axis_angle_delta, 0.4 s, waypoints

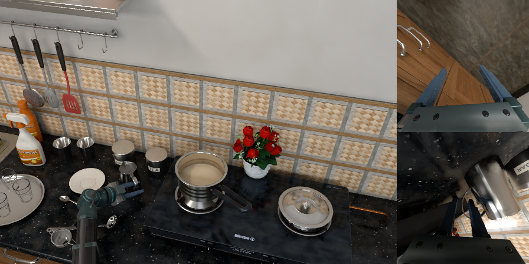R 637 -552 875, 25 -87 -42, 87 1 50, 26. L 751 230 737, 0 0 -100, -8 100 0, 80. Camera -390 -239 2014, 67 -39 -63, -50 -87 0

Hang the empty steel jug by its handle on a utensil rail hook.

right position: 0.0 0.0 0.0; gripper: 0.0
left position: 0.0 0.0 0.0
